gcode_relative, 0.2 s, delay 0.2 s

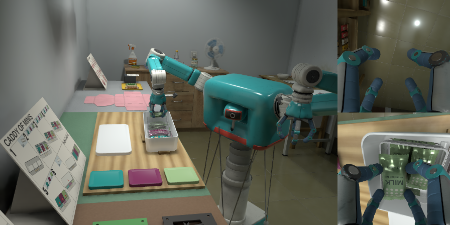R 393 -267 883, -19 -23 -96, 94 24 -24, 48, tips 0 -30 123, 32 0 123, 0 31 123, -31 0 123. L 335 443 990, 0 0 -100, -85 -52 0, 57, tips 0 35 123, 35 0 123, 0 -35 123, -35 0 123. Base. Camera 1209 865 1323, -59 -75 -30, -80 60 5

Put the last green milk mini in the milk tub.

T1 G91 G1 X-1.5 Y0.0 Z-11.4 A0.0 B0.0 C0.0 S33.2
T2 G91 G1 X0.0 Y0.0 Z0.0 A0.0 B0.0 C0.0 S56.5
